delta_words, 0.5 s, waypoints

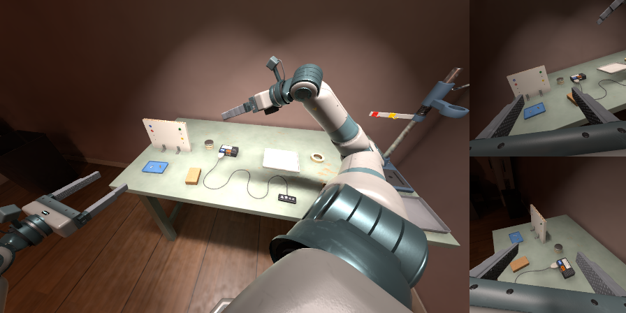R 13 255 566, -65 53 54, 67 6 74, 128. L -415 400 339, 32 16 93, 93 11 -34, 106. Camera 625, 0 65 76, 100 0 0

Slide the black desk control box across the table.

R left 19 down 68 away 58 tipnear 4 cw 8 tipright 2 L right 77 down 21 away 55 tipnear 6 close 10
